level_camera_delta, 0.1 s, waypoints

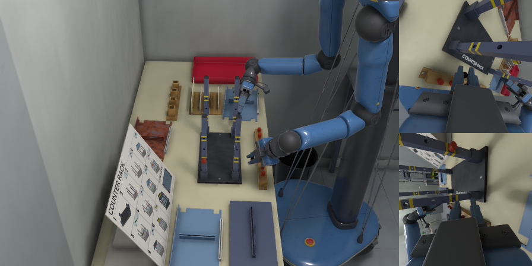R 160 1142 1556, -33 50 -80, -13 81 57, 24. L 192 1142 1256, -46 76 46, -22 -60 77, 13. Base. Camera 1246, 0 63 78, 100 0 0

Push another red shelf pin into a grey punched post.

R529502482521488512500 L486498476525500499487 B499500500
